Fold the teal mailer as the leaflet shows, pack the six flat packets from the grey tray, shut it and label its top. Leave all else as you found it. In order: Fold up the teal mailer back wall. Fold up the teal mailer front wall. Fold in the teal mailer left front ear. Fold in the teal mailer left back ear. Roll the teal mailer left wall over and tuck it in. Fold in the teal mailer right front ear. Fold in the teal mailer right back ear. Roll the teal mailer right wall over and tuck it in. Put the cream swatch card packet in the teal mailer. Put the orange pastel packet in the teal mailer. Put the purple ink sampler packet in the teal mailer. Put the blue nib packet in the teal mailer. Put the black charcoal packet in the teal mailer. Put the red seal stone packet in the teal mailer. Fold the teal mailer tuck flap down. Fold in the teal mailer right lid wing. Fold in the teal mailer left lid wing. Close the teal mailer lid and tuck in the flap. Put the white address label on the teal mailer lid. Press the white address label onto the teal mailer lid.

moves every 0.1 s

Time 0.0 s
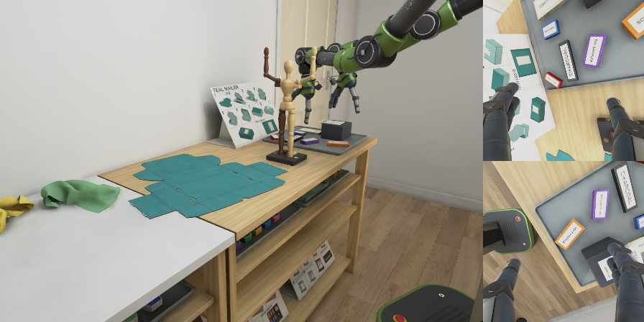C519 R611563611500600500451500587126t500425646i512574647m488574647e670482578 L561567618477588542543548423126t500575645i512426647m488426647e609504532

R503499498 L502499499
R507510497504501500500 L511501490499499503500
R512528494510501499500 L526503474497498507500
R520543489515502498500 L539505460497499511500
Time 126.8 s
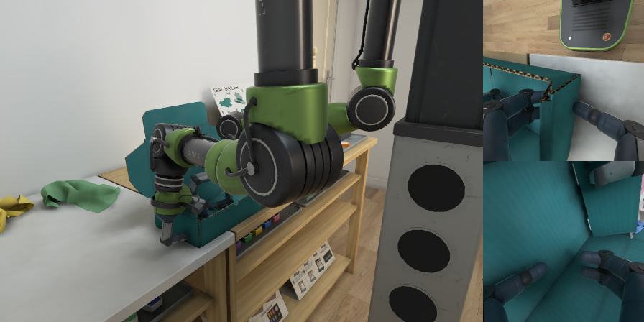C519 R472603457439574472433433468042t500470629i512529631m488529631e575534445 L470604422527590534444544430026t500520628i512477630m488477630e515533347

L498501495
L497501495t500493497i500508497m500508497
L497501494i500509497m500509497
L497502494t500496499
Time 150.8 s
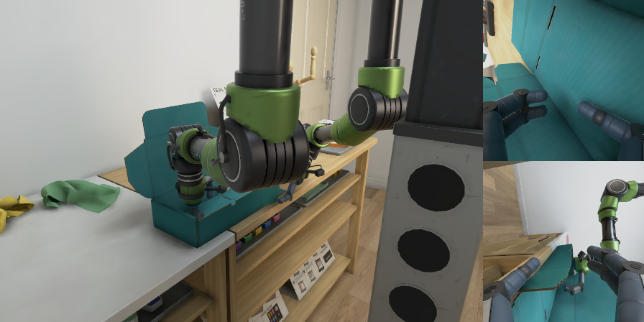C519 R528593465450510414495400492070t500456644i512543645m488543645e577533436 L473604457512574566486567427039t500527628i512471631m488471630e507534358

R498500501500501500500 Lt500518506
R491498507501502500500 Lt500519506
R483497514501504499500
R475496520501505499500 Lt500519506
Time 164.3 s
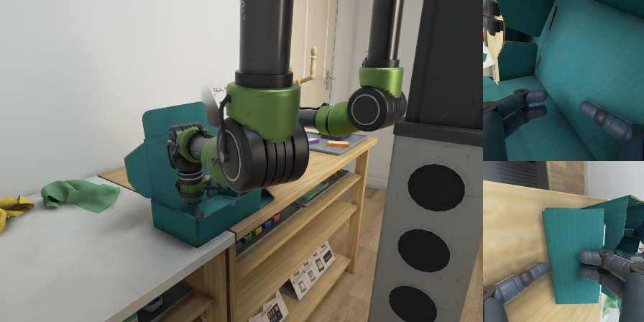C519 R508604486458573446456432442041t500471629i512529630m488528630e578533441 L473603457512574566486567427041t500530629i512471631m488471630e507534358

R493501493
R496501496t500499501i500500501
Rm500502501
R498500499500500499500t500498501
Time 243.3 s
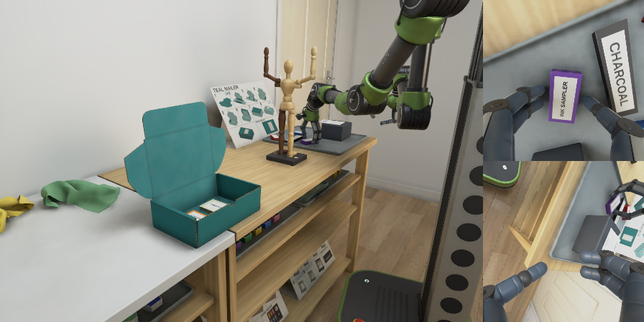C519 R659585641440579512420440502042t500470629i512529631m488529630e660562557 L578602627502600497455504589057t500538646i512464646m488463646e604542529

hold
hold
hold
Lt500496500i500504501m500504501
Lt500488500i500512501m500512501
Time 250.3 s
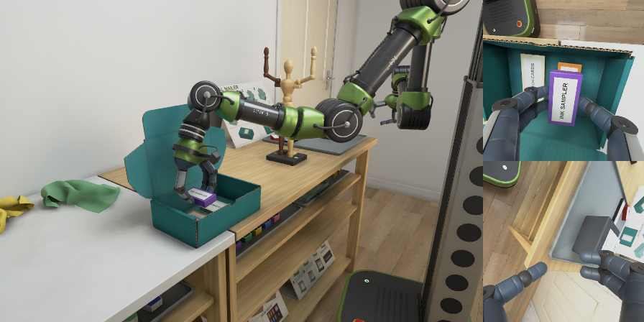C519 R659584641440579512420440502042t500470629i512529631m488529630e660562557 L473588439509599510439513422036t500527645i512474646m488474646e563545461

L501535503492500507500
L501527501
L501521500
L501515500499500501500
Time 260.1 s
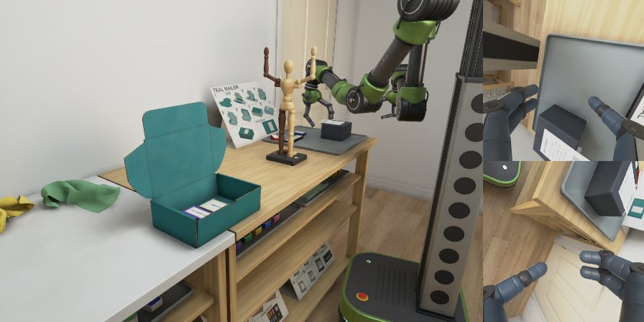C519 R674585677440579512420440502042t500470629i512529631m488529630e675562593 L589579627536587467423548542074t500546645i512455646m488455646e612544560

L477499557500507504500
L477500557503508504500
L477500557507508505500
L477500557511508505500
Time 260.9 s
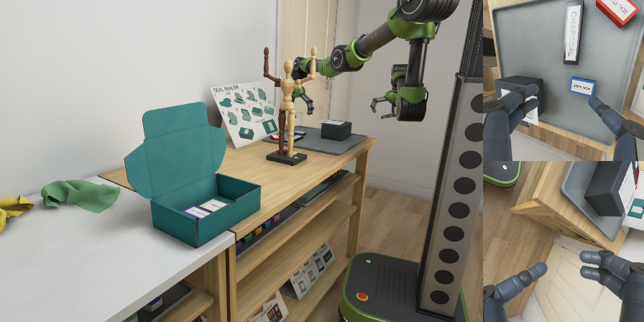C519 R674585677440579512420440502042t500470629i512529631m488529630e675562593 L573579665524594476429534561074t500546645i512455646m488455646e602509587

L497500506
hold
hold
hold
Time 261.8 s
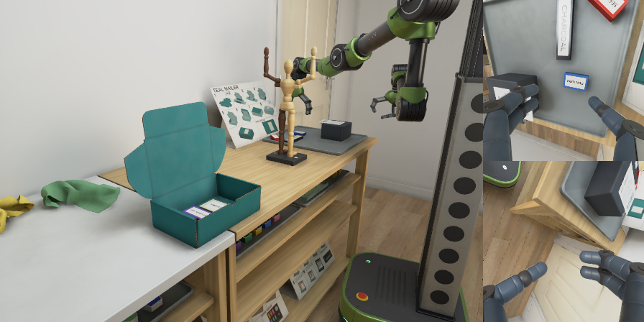C519 R674585677440579512420440502042t500470629i512529631m488529630e675562593 L572580667523595480429531563074t500546645i512455646m488455646e602510586

hold
hold
L501514499504500505500
L502529499509500510500
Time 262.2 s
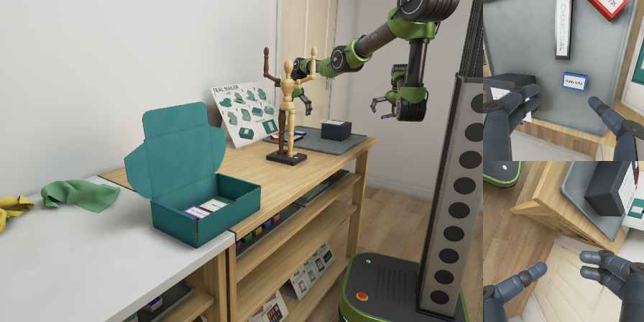C519 R674585677440579512420440502042t500470629i512529631m488529630e675562593 L572582667521596482428527563074t500546645i512455646m488455646e603511586

L504542497512501514500
L503543497513501515500
L503539497511500512500
L502534498508500508500
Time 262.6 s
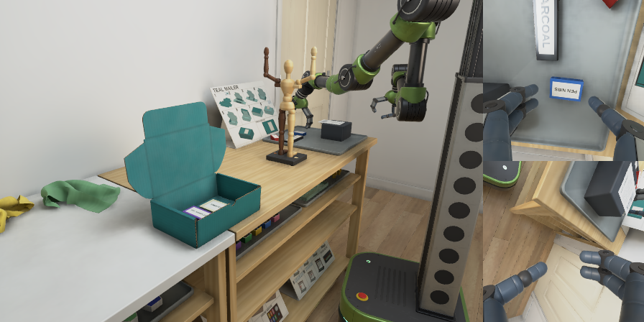C519 R674585677440579512420439502042t500470629i512529631m488529630e675562593 L573596667505600495425507566074t500546645i512455646m488455646e609528577

L501527499
L501522498502500502500
L500512499
hold
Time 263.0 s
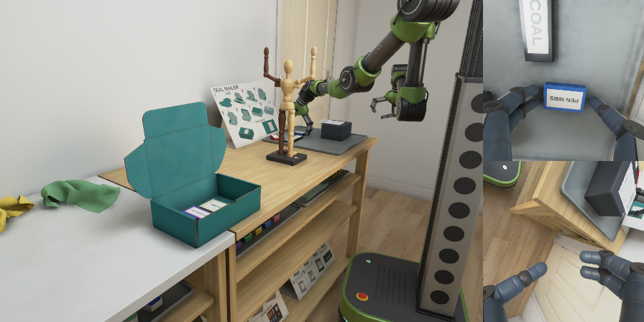C519 R674585677440579512420440502042t500470629i512529631m488529630e675562593 L573603667503600498425504566074t500546645i512455646m488455646e610530576

hold
L501499498
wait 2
Lt500490500i500509500m500509500
Lt500487500i500512500m500513500
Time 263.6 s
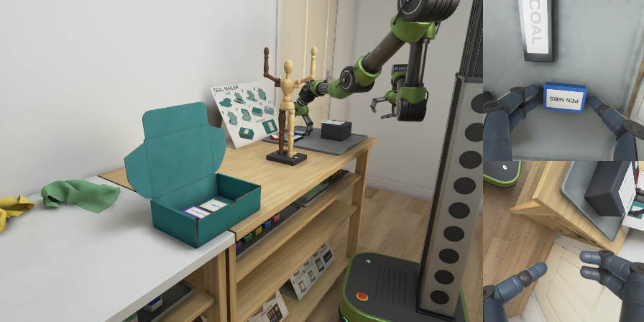C519 R674585677440579512420440502042t500470629i512529631m488529630e675562593 L573603667503600498425504566074t500546645i512455646m488455646e610530575

Lt500492501i500507501m500507501
Lt500495500i500504500m500504500
Lt500490498i500507499m500507499
Lt500484497i500512498m500513498
L500492499t500484497i500512498
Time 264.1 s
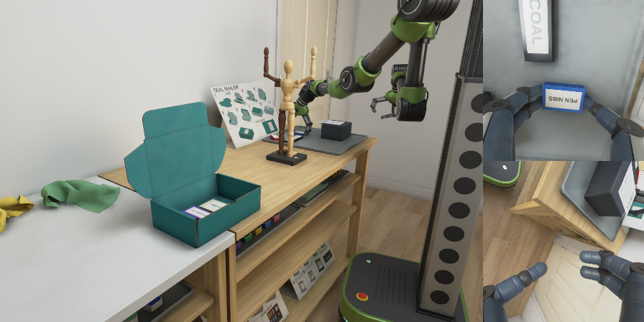C519 R674585677440579512420440502042t500470629i512529631m488529630e675562593 L573603667503600498425504566055t500535645i512463647m488464646e610530575

L500479499499500499500t500483497i500514498m500515498
L500464500497500496500
L499453500492500492500i500515498
L499448500489500488500
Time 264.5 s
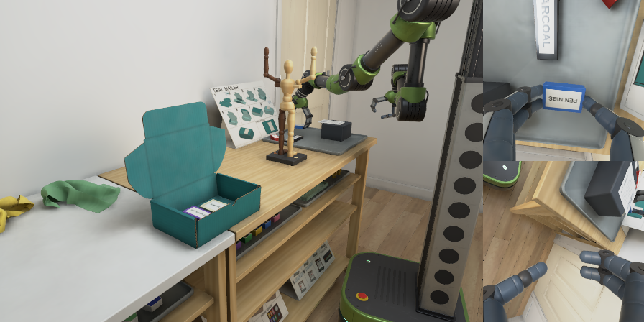C519 R674585677440579512420439502042t500470629i512529631m488529630e675562593 L573594667507600494425509566054t500535645i512464647m488464647e609528577

L498446500487500485500
L499455500488500487500
L500471499
hold
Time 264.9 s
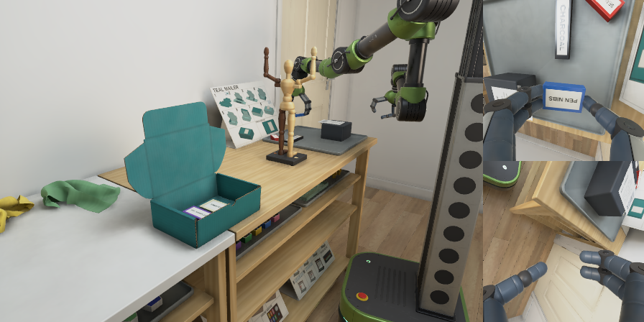C519 R674585677440579512420440502042t500470629i512529631m488529630e675562593 L573579667521596481428529563054t500535645i512464647m488464647e603513585

L501496497499500498500
L500497498500500499500
hold
hold
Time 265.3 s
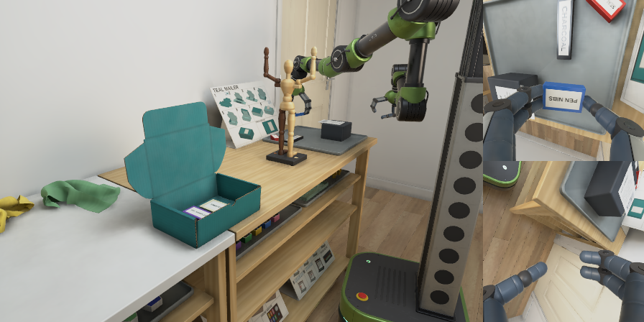C519 R674585677440579512420439502042t500470629i512529631m488529630e675562593 L573578667522596480429530563054t500535645i512464647m488464647e603511586

B495507500
B488520500
B480533500
B474542500
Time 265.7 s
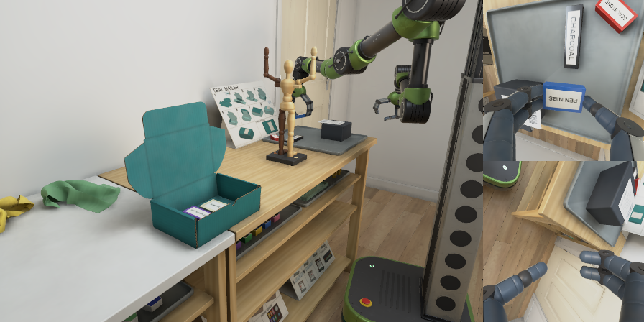C519 R676585666440579512420440502042t500470629i512529631m488529630e676562584 L574579657522595480429530563054t500535645i512464647m488464647e604512577

B471546500
B472546500
B475539500
B482528500
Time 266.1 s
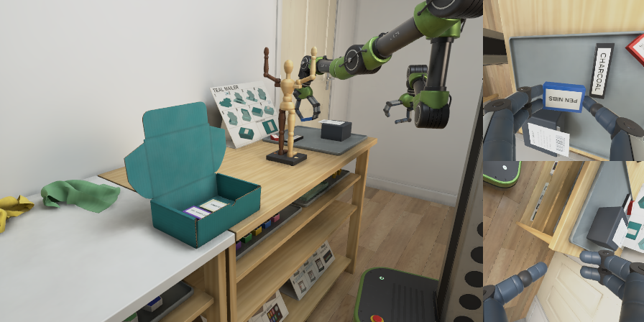C519 R678584643440579512420439502042t500470629i512529631m488529630e679562562 L577577633522596481429529564054t500535645i512464647m488464647e606511555

B491514500
hold
hold
hold
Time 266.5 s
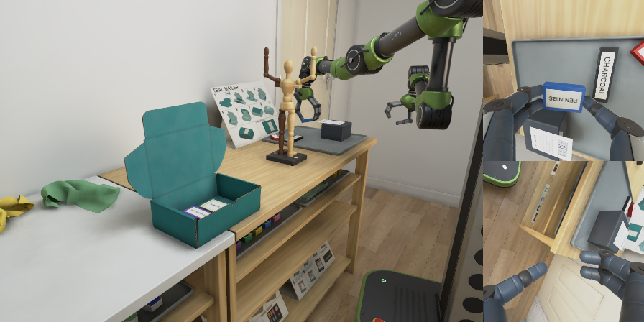C519 R678585642440579512420440502042t500470629i512529631m488529630e679562558 L577578632522595480429530563054t500535645i512464647m488464647e607511551

hold
hold
hold
hold
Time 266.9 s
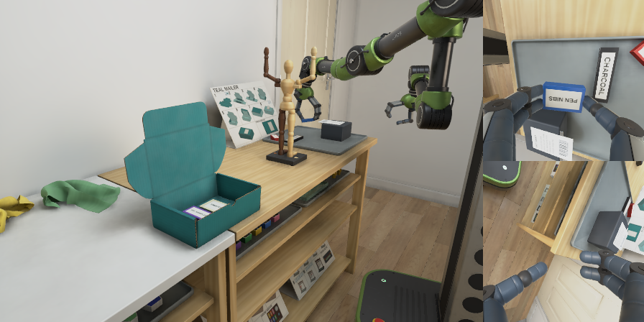C519 R679584641440579512420439502042t500470629i512529631m488529630e679562557 L577578631522596481428529563054t500535645i512464647m488464647e607512550

hold
L502502497500500501500
L508513485498499507500
L514526469495498513500
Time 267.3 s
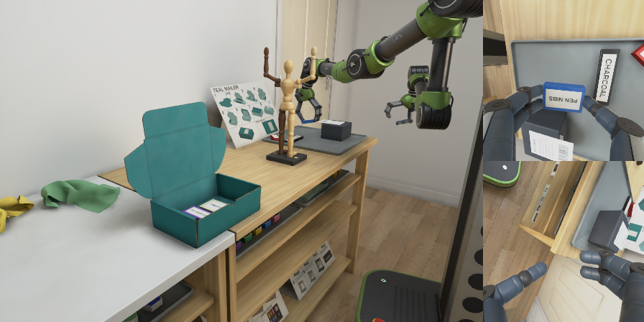C519 R679585642440579512420440502042t500470629i512529631m488529630e679562557 L578581630518596479427527563054t500535645i512464647m488464647e608514549

L517532455494496518500
L516530446495494520500
L511523441497492519500
L507516437498490518500
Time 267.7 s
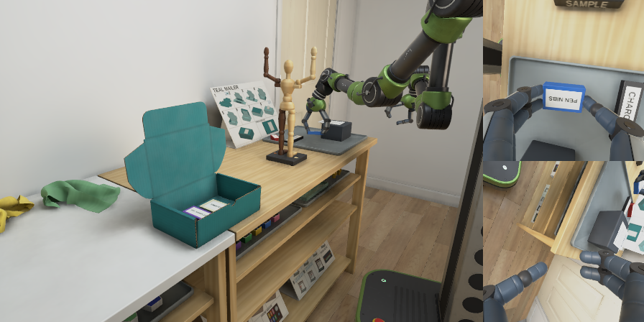C519 R679585642440579512420439502042t500470629i512529631m488529630e679562557 L582590615501597475419515557054t500535645i512464647m488464647e619537535

L502509435499489516500
L499503434500488515500
L495497434501487513500
L493493435502487511500
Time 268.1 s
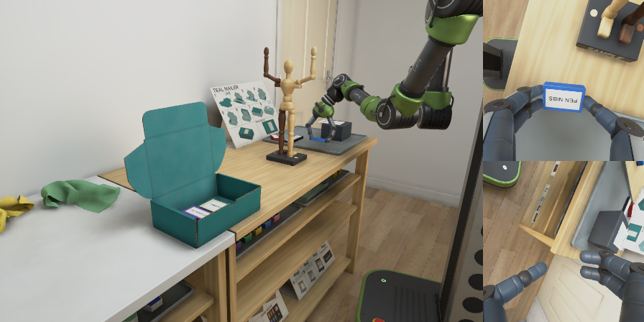C519 R679585642440579512420439502042t500470629i512529631m488529630e679562558 L581591590486596475410498544054t500535645i512464647m488464647e625552516

L490489436503486509500
L489487437504486508500
L487484437504485507500
L486483438504485507500
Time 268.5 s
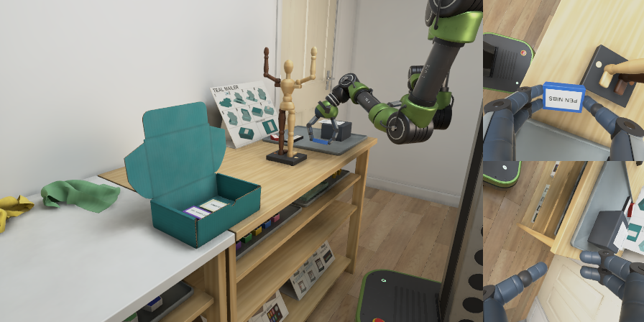C519 R679585642440579512420439502042t500470629i512529631m488529630e679562558 L578587569481596478405488528054t500535645i512464647m488464647e628559499

L484481438505485506500
L483481439505484504500
L482480439506484503500
L481480440506483502500
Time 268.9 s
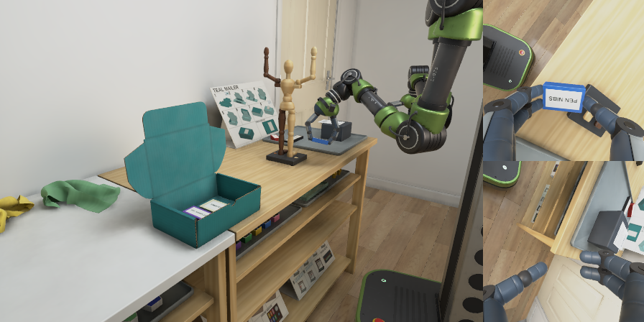C519 R679585642440579512420439502042t500470629i512529631m488529630e679562558 L572581549480596481402482509054t500535645i512464647m488464647e630562485

L479481441506483502500
L476481441506482501500
L473483443507482500500
L469484444508482500500
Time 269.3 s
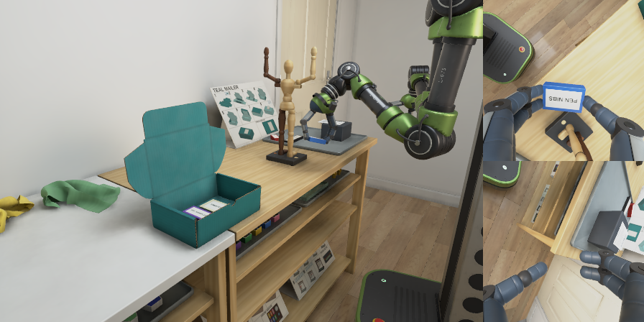C519 R679585642440579512420439502042t500470629i512529631m488529630e679562558 L565575532483597485402481490054t500535645i512464647m488464647e633563477

L464488447508482499500
L460490449508482498500
L455494452508483498500
L452497455507484497500
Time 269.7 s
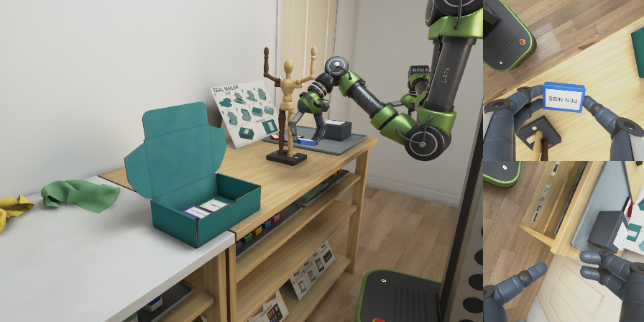C519 R679585642440579512420439502042t500470629i512529631m488529630e679562558 L550572512488599493407487466054t500535645i512464647m488464647e631563476

L450500457507485497500
L449501458507486497500
L449503459506487497500
L449504459506488496500
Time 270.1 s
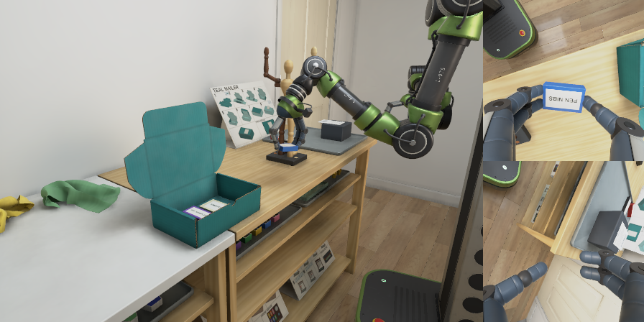C519 R679585642440579512420439502042t500470629i512529631m488529630e679562558 L535572500493600499413493452054t500535645i512464647m488464647e621562478

L449505458505489496500
L450506457506489496500
L452506456505489495500
L454506454506490495500
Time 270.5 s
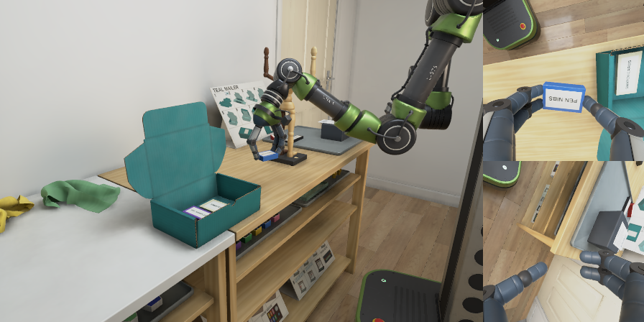C519 R679585642440579512420439502042t500470629i512529631m488529630e679562558 L518575486499600505420502440054t500535645i512464647m488464647e607559478

L455506453505490494500
L457506451505490494500
L459506449505489493500
L461506448506489492500
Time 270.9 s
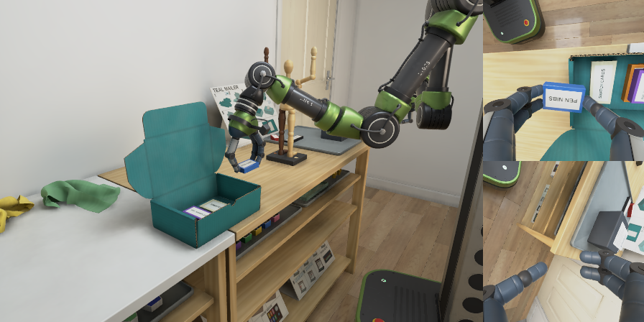C519 R678585641440579512420439502042t500470629i512529631m488529630e679562558 L501577468507599513429514431054t500535645i512464647m488464647e592552473

L464505446506489491500
L468505447505489490500
L479502462504492493500
L490500480
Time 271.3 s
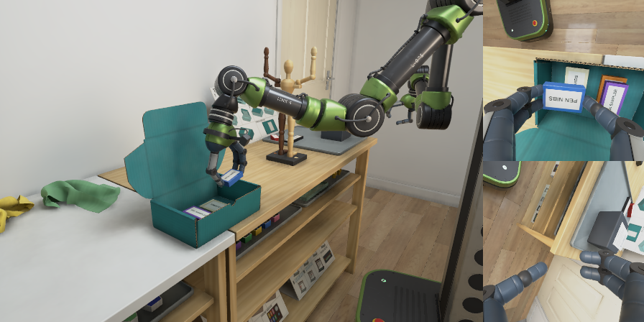C519 R678584641440579512420440502042t500470629i512529631m488529630e679562558 L491579452516597520440526425054t500535645i512464647m488464647e577542465

L498499494
hold
hold
R501500500
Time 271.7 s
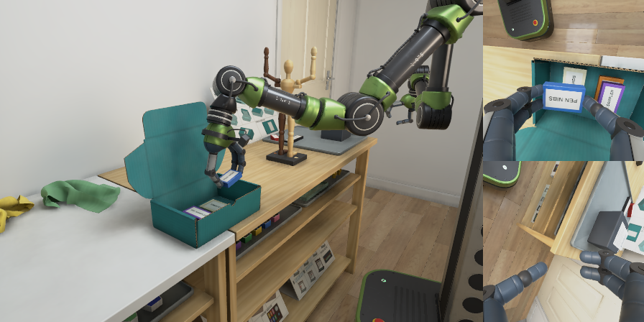C519 R679585641440579512420440502042t500470629i512529631m488529630e679562558 L491579452516597521440526424054t500535645i512464647m488464647e576541464

hold
hold
L501499501
hold
hold
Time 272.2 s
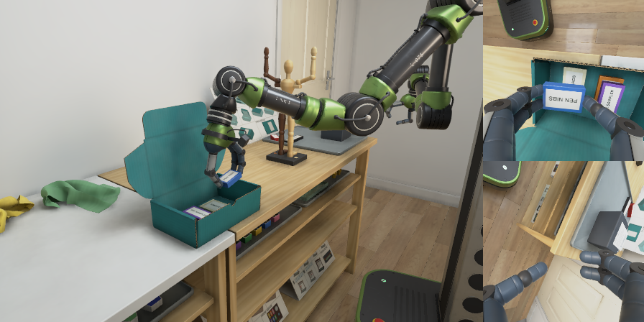C519 R678584641440579512420440502042t500470629i512529631m488529630e679562558 L491579452516597521440526424054t500535645i512464647m488464647e576541464

L496512506495500504500
L491526510490500508500
L492539511487500509500
L496542508488500510500
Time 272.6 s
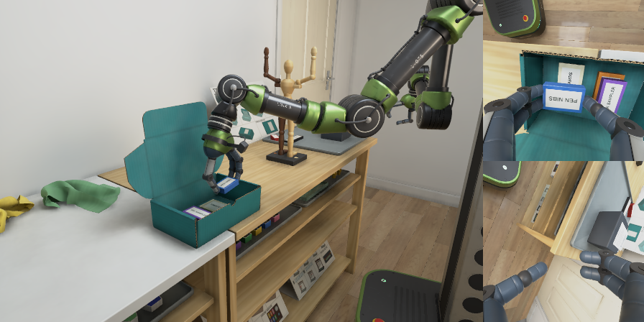C519 R678584641440579512420440502042t500470629i512529631m488529630e679562558 L488586454510599512439515422054t500535645i512464647m488464647e578544467

L500539504491500508500
L501533502494500506500
L501525501496500503500
L501520500
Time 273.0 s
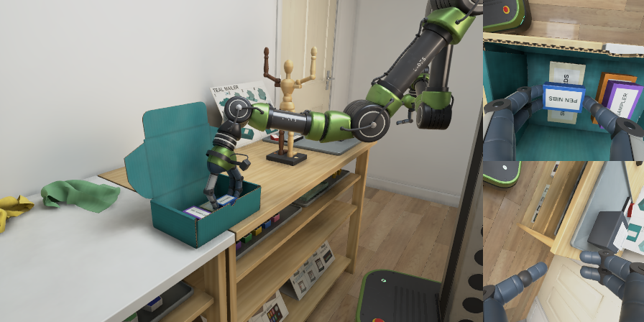C519 R679584641440579512420440502042t500470629i512529631m488529630e679562558 L488598455503600504438505421054t500535645i512464647m488464647e583547470

L501511500
L501505500
hold
hold
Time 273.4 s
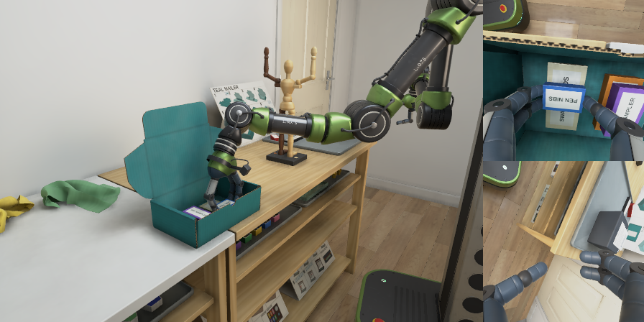C519 R679585641440579512420439502042t500470629i512529631m488529630e679562558 L488601455502600503438503421054t500535645i512464647m488464647e584547470

hold
L501500500
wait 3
Lt500490499i500508499m500509499
Lt500498500i500501500m500502500
Lt500501500i500499500m500499500
Lt500502500i500497500m500497500
Lt500503500i500497500m500496500
Lt500506500i500494500m500494500
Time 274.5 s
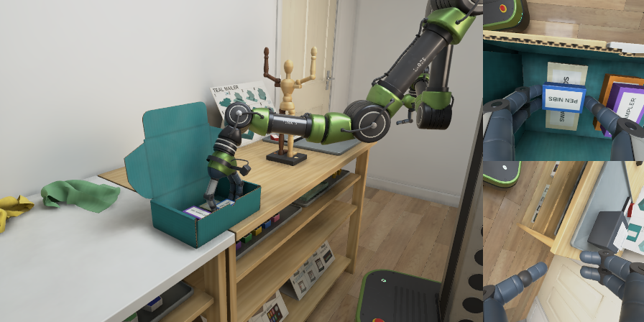C519 R678585641440579512420440502042t500470629i512529631m488529630e679562558 L488601455502600502438503421060t500538645i512461647m488461647e584547470

Lt500506500i500496500m500496500
Lt500504500
hold
hold
L500493500
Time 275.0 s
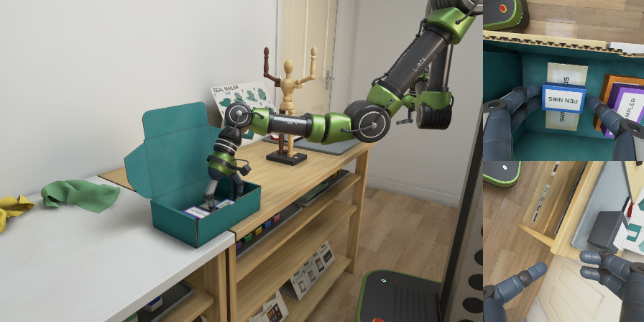C519 R679584641440579512420440502042t500470629i512529631m488529630e679562558 L488601455502600502438503421069t500544645i512458647m488458647e584547470

L501480499501500500500
L501467499503500498500
L501460498507500495500
L503458497511500491500
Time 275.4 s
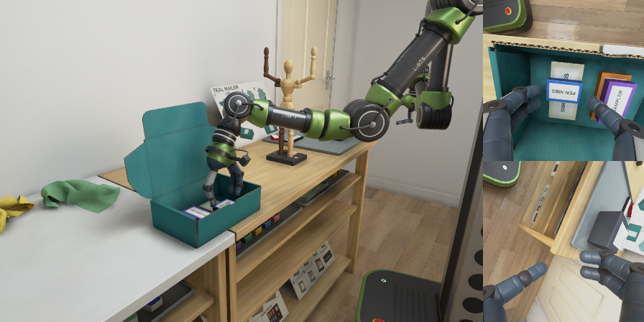C519 R678584641440579512420440502042t500470629i512529631m488529630e679562558 L488595455503600504438506421069t500544645i512458647m488458647e582546469

L507458493513501489500
L515461497511501489500
L527470513503503491500
L539480532495505494500
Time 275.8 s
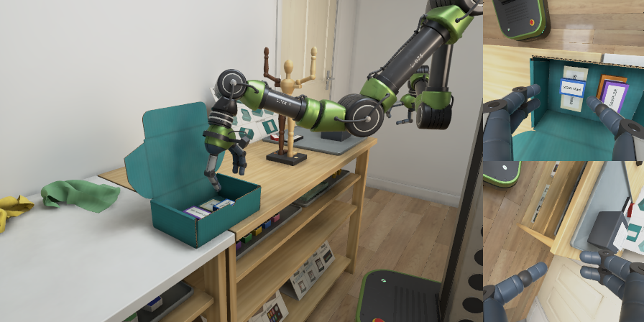C519 R678584641440579512420440502042t500470629i512529631m488529630e679562558 L492580455516597517439523424069t500544645i512458647m488458647e577543466

L545488545491508497500
L547493550491509499500
L547496551493510501500
L547498551495511503500
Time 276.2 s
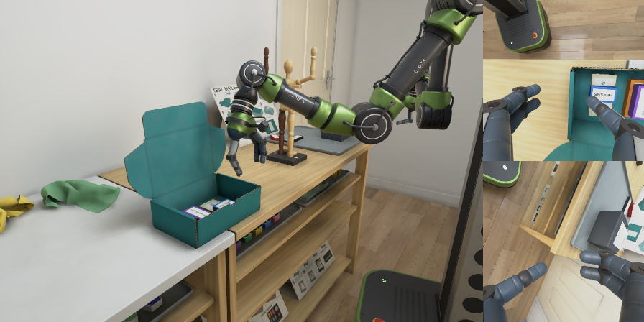C519 R679585641440579512420440502042t500470629i512529631m488529630e679562558 L505577468519598507434518427069t500544645i512458647m488458647e589551474

L547499550497512504500
L548499549498513505500
L548499549499515505500
L548499549501516506500
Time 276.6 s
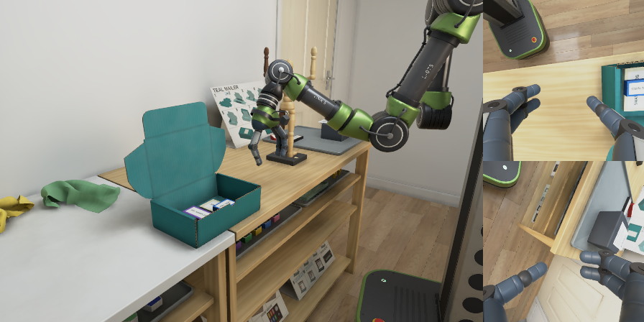C519 R679585641440579512420440502042t500470629i512529631m488529630e679562558 L523577487513599500422510439069t500544645i512458647m488458647e605558479

L548498548502517506500
L548498547503518506500
L549497546504519506500
L549497546505520505500
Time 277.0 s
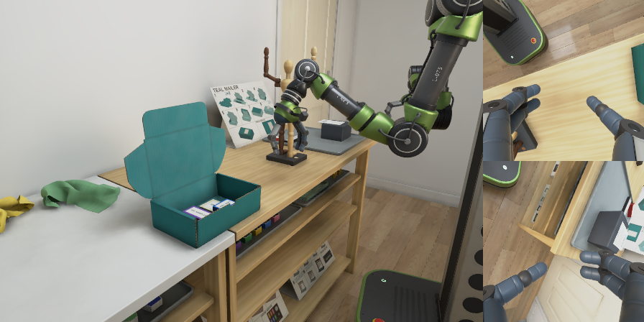C519 R679585641440579512420440502042t500470629i512529631m488529630e679562558 L539576503505600500410504457069t500544645i512458647m488458647e620562479

L548497547507521505500
L548497547507522504500
L547498548508522503500
L546499548508522502500
